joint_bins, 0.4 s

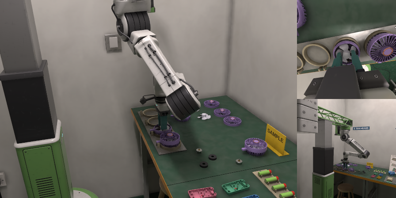R joints 75 57 -138 139 -146 90 -101, 452 53 50, 0 0 -100, 0 -100 0, 31. Torso joints 529. Base. Camera 129 -1095 672, 20 90 -38, 97 -24 -4

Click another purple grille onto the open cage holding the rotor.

129 128 138 135 136 137 126 101 128 128 128 128
